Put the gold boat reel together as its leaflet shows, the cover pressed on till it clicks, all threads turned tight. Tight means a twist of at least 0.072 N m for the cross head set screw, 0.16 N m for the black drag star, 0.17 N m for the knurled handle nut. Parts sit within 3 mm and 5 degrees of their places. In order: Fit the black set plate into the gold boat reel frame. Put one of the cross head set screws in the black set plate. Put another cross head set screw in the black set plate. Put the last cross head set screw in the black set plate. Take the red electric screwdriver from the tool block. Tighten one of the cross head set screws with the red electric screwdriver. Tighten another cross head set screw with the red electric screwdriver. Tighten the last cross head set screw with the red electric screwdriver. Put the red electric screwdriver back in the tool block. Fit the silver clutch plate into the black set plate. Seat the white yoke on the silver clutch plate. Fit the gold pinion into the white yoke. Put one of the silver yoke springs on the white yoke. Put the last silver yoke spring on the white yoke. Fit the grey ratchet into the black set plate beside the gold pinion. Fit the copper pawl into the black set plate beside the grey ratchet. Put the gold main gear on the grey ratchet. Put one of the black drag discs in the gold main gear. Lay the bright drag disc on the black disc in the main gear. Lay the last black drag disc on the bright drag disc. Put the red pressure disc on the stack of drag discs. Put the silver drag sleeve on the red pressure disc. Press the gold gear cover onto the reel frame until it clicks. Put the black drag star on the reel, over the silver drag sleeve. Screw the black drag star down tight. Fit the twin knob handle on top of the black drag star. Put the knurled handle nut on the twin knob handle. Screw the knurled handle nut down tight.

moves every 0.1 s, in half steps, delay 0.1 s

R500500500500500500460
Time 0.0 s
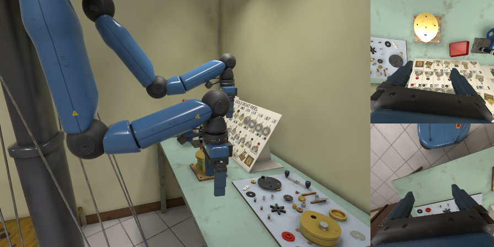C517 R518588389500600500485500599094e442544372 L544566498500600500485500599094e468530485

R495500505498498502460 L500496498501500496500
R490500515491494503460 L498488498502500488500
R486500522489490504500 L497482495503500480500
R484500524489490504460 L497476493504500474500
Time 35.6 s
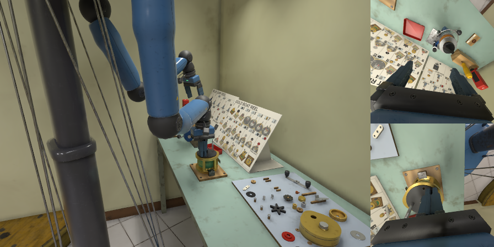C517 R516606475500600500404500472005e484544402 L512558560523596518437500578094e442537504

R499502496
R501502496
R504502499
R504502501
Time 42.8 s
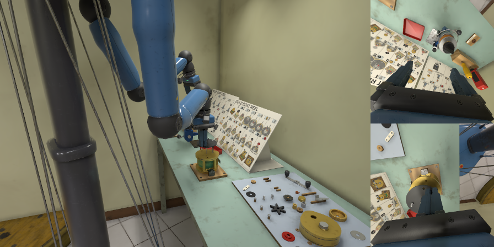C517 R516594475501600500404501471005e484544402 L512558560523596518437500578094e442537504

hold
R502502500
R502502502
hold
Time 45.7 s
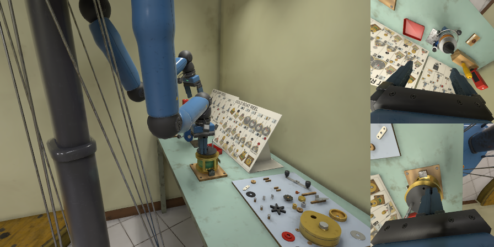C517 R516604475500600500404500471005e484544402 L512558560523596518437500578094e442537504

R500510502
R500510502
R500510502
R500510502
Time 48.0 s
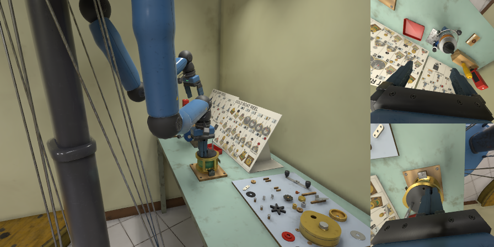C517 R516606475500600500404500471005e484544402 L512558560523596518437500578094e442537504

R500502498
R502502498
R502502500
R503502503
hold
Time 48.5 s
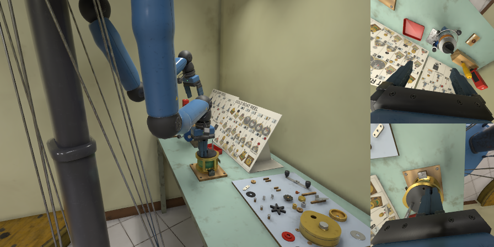C517 R516606475500600500404500471005e484544402 L511558560523596518437500578094e442537505

R501502504
R499502504
R497502503
R498502502
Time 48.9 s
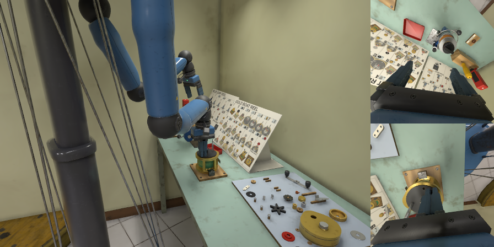C517 R516606475500600499404500471005e484544403 L512557560523596518437500578094e442537504

R496502499
R498502498
R500502498
R502502498
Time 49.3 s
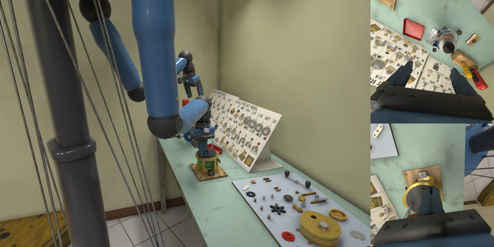C517 R516606475500600500404500471005e484544402 L512558560523596518437500578094e442537504

R504502499
R504502501
R503502505
R501502506
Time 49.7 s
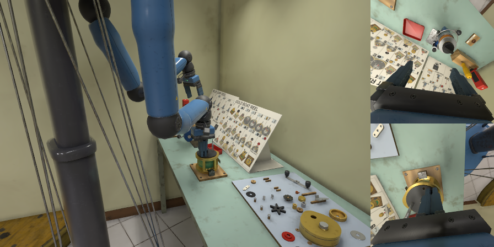C517 R516606475500600500404500471005e484544402 L511558560523596518437500578094e442537505

R499502506
R497502503
R495502503
R498504502
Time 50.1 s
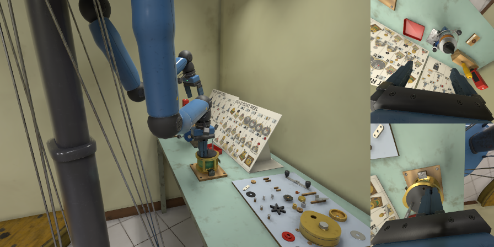C517 R516606475500600499404500471005e484544403 L512558560523596518437500578094e442537504

R500504500
R500506500
hold
hold
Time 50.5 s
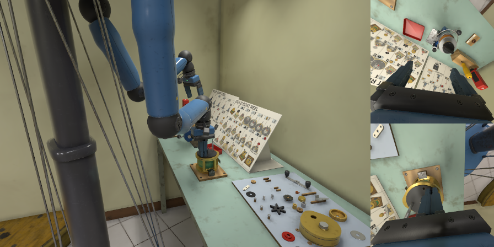C517 R516606475500600500404500471005e484544403 L511557560523596518437500578094e442537505

hold
R498504502
R496502501
R498502500
R498502498
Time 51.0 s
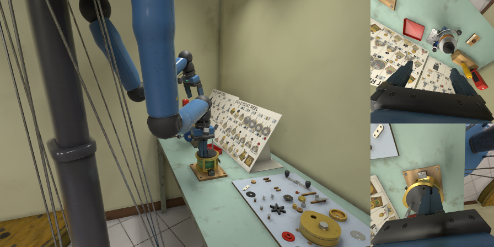C517 R516606475500600500404500471005e484544402 L512558560523596518437500578094e442537504

R500502498
R504502499
R504502501
R503502503
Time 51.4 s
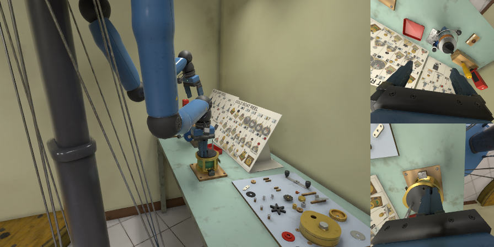C517 R516606475500600500404500471005e484544402 L511558560523596518437500578094e442537505

R503502505
R501502506
R499502506
R497502503
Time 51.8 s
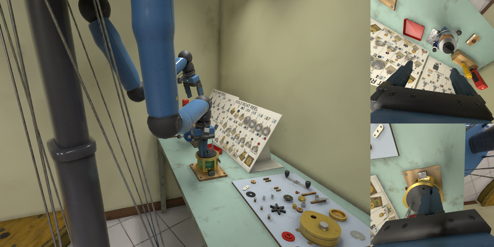C517 R516606475500600499404500471005e484544403 L512557560523596518437500578094e442537504

R496502501
R496502499
R498502498
R501502496
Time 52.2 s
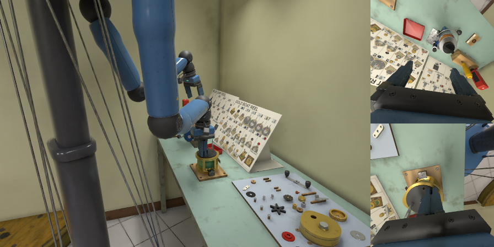C517 R516606475500600500404500471005e484544402 L512558560523596518437500578094e442537504

R502502498
R504502501
R505502503
R503502505
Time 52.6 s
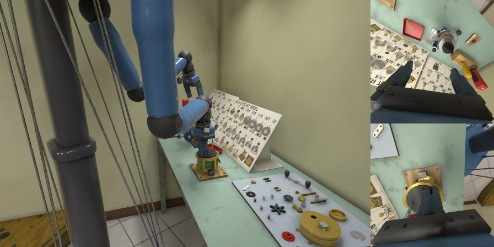C517 R516606475500600500404500471005e484544402 L511558560523596518437500578094e442537505

R501502506
R499502506
R497502505
R496502501
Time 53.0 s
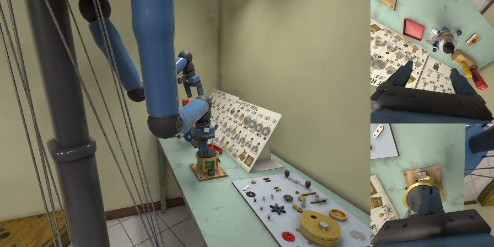C517 R516606475500600499404500471005e484544403 L512557560523596518437500578094e442537504

R496502499
R497502497
R501502496
R505502497
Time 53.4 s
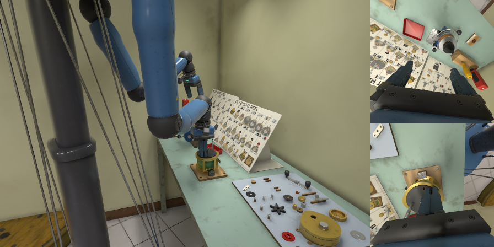C517 R516606475500600500404500471005e484544402 L512558560523596518437500578094e442537505

R506502499
R505502503
R503502507
R502502509
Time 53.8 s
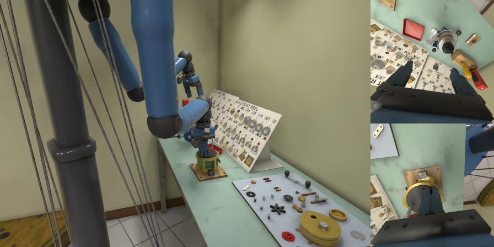C517 R516606475500600500404500471005e484544402 L511557560523596518437500578094e442537505

R501504504
R502500502500500500500
R502502502
hold
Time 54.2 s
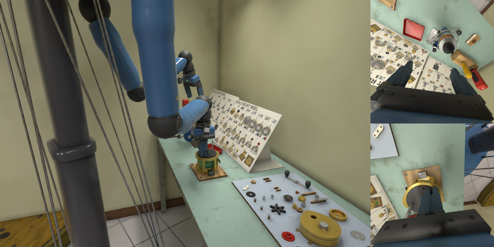C517 R516606475500600499404500471005e484544403 L512558560523596518437500578094e442537504

hold
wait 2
R502500500
hold
hold
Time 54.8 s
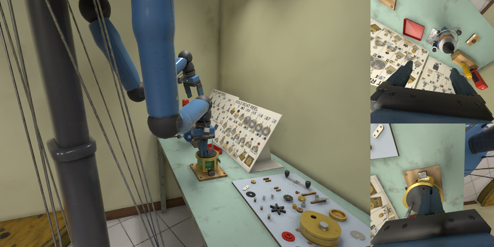C517 R516606475500600499404500471005e484544403 L512558560523596518437500578094e442537504

hold
R500500500
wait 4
R500500500500500500510
R500500500500500500505
hold
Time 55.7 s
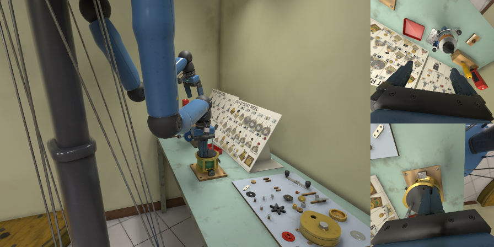C517 R516606475500600499404500471009e484544403 L512558560523596518437500578094e442537504

hold
R500490500
R500472502502500500500
R504460499
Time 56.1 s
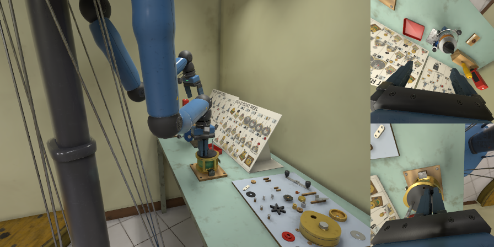C517 R516605475500600499404500471010e484544403 L512558560523596518437500578094e442537504

R510460490
R517470479500500500521
R528488465
R542504450
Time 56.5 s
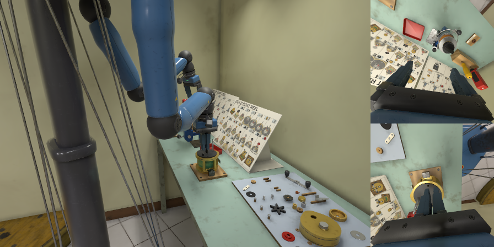C517 R519597472500600500404500471010e483544401 L512558560523596518437500578094e442537504

R552510438500498500500
R559514429
R562520423
R564526422
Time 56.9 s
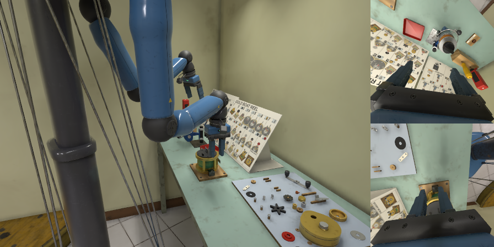C517 R533601456499600501405499470031e480544396 L512558560523596518437500578094e442537504

R562530421498498498500
R562532423
R564532424
R561532427
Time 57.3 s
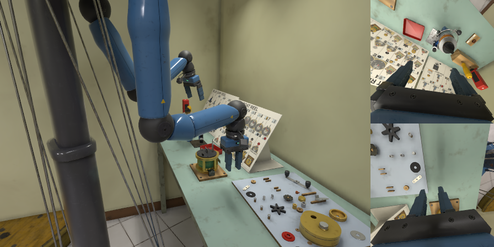C517 R545607441499600501405499469031e479544396 L512558560523596518437500578094e442537504

R558530433
R550526439498498498500
R542522450
R530522466
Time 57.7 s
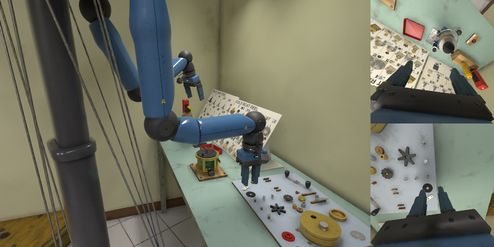C517 R558614425500600501405500468031e483545398 L512558560523596518437500578094e442537504

R516524481
R508518492
R503508497
hold
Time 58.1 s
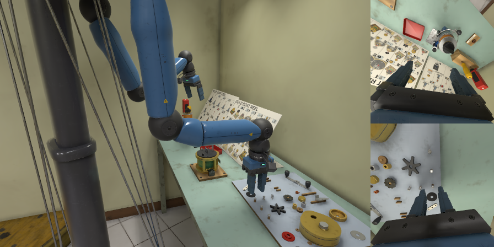C517 R560618422500600500405500468031e485544399 L512558560523596518437500578094e442537504

hold
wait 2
R498510500500500502486
R496520499
R498524498
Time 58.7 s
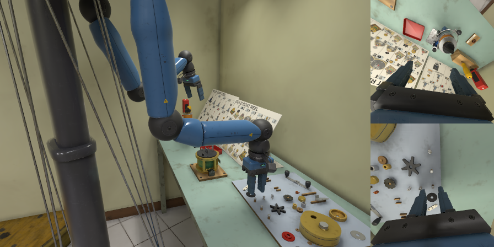C517 R560619422499600500405500468031e485544399 L512558560523596518437500578094e442537504

R500526498
R498524500
R500518500
R500508500
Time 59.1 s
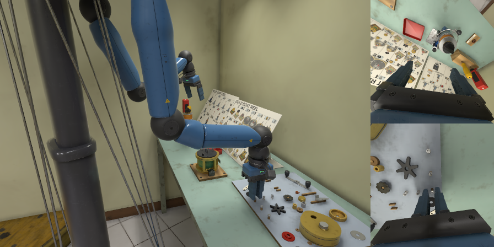C517 R559624422499600500405499468017e486544399 L512558560523596518437500578094e442537504

R500502500
hold
R500500500500500500490
hold
R500498500
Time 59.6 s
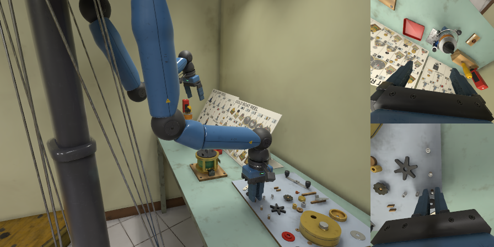C517 R560626422499600500405499468017e487544399 L512558560523596518437500578094e442537504

hold
hold
hold
R500480502
R497462505
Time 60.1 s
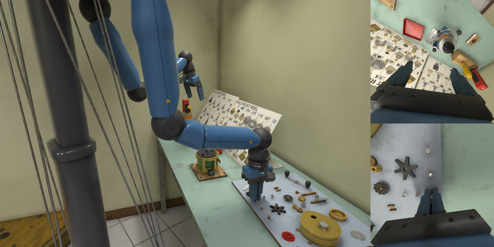C517 R560625422499600500405499468008e487544399 L512558560523596518437500578094e442537504

R485456521
R473458539
R463458555500502500500
R457458566
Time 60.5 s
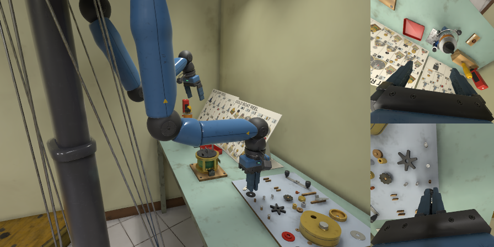C517 R557616427500600500405500468008e483544398 L512558560523596518437500578094e442537504

R454458572
R453456576
R453456576
R453456576502502500500
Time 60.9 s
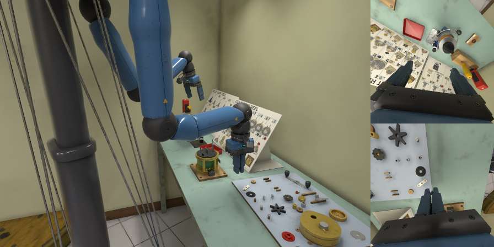C517 R546607443500600500405500469008e481545397 L512558560523596518437500578094e442537504

R453454576
R453454576
R452456578
R452456578500502502500
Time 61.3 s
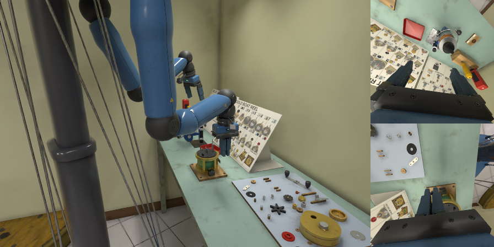C517 R536596459501600500405501470008e483544399 L512558560523596518437500578094e442537504

R452458578
R452464578
R452484578
R453508576
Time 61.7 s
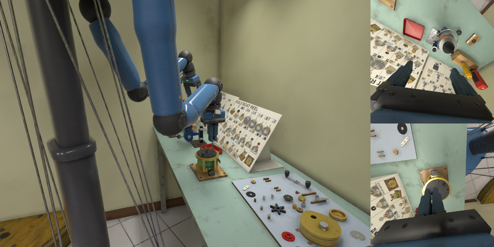C517 R525587476500600499404500471008e487544408 L512558560523596518437500578094e442537504

R462534561502502500500
R474552543
R485556523
R494550507
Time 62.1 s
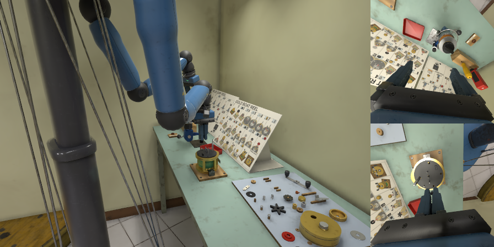C517 R516596491500600499404500472008e488542416 L512558560523596518437500578094e442537504

R500538500
R502526498
R502512500
hold
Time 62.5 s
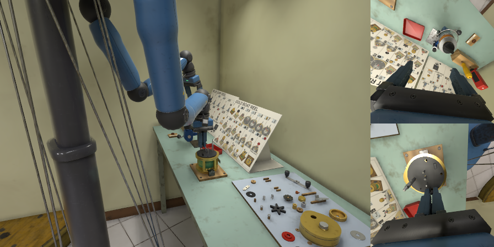C517 R516603491500600500404500472008e488542416 L512558560523596518437500578094e442537504

hold
hold
hold
R498500498
R498504500
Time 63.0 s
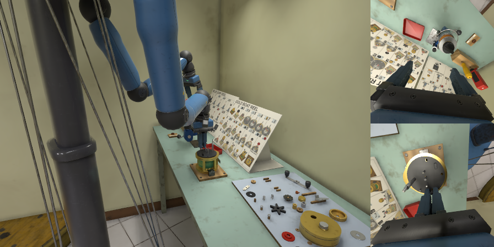C517 R516603491500600500404500472008e488542416 L512558560523596518437500578094e442537504

R498506500
R500508500
R500508500
R500508500
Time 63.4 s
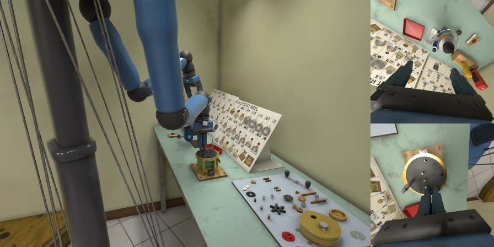C517 R516605491500600500404500472008e488542416 L512558560523596518437500578094e442537504

R500508500
hold
hold
hold
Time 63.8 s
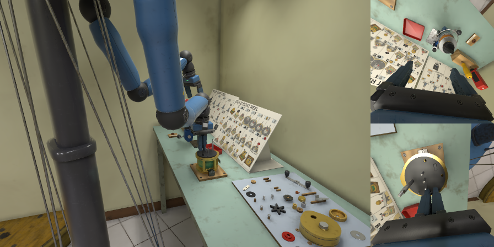C517 R516606491500600500404500472008e488542416 L512558560523596518437500578094e442537504

hold
hold
hold
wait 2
R500500500500498500506
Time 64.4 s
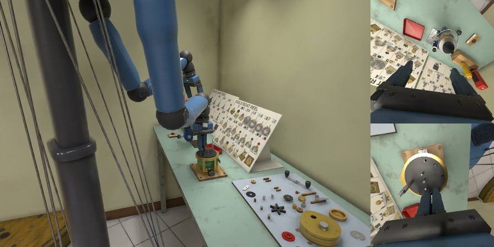C517 R516606491500600500404500472008e488542416 L512558560523596518437500578094e442537504

hold
R500500500500500500500
hold
hold
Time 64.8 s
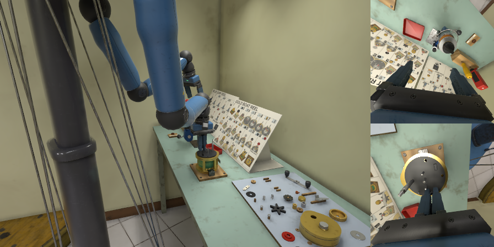C517 R516606491500600500404500471014e488542416 L512558560523596518437500578094e442537504

hold
R500488500
R500466500
R498448500
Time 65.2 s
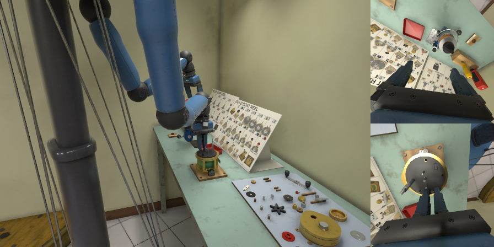C517 R516604491500600500404500471014e488542416 L512558560523596518437500578094e442537504

R498436500
R503436497
R506444491
R513464478500500500517
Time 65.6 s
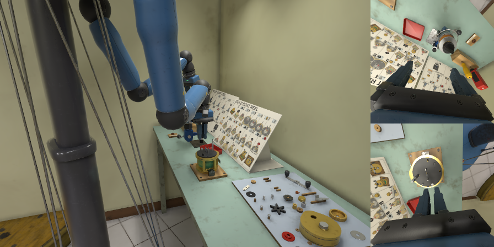C517 R516589490500600500404500471014e489542416 L512558560523596518437500578094e442537504

R523486462
R531502443
R540510429
R547516418498498500500
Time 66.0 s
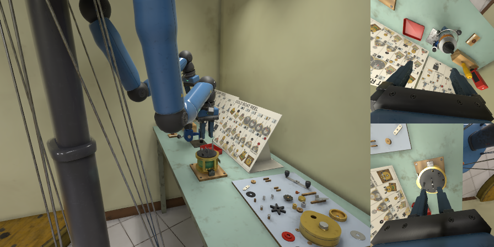C517 R522588481500600501404500471031e488543411 L512558560523596518437500578094e442537505

R550522413
R550526413
R550532413
R551536415
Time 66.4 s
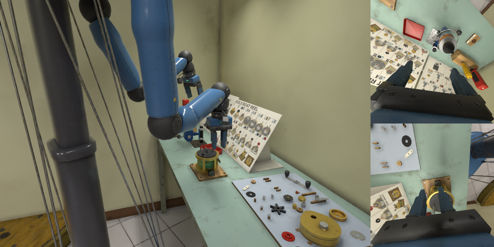C517 R533593461500600500404500470031e484544401 L512558560523596518437500578094e442537504

R552536413500498500500
R550536413
R550536413
R550536413
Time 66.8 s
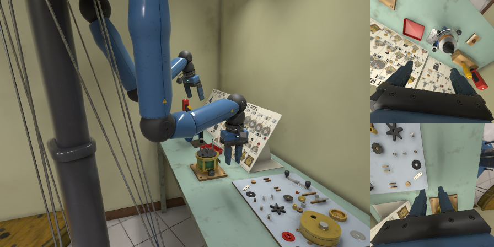C517 R544601442499600501405499470031e479544396 L512558560523596518437500578094e442537505

R552536411498498498500
R551534415
R548532422
R542528431
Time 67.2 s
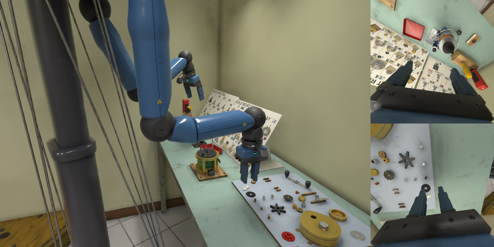C517 R556610421499600501405500469031e480544397 L512558560523596518437500578094e442537505

R535524442
R525524458
R513526476
R506520489
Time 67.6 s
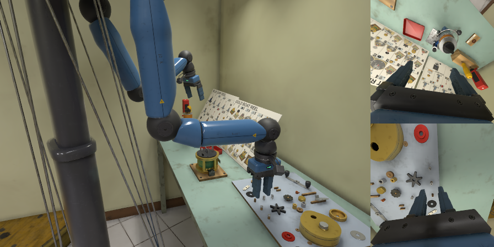C517 R562615412499600501405500469031e484544398 L512558560523596518437500578094e442537504

hold
hold
hold
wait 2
R500512500500498500486
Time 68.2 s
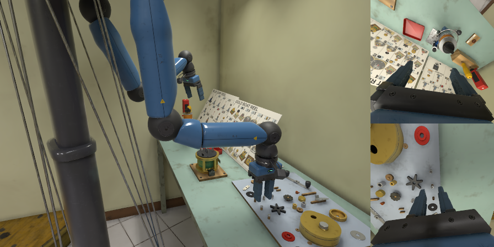C517 R562617411500600500405500469031e484544398 L512558560523596518437500578094e442537504

R500522500
R500526500
R500528500
R500524500
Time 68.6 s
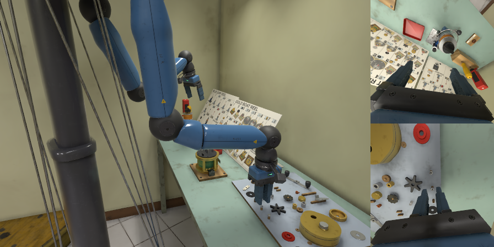C517 R562622411500600500405500468017e486544399 L512558560523596518437500578094e442537504

R500518500
R500510500
hold
hold
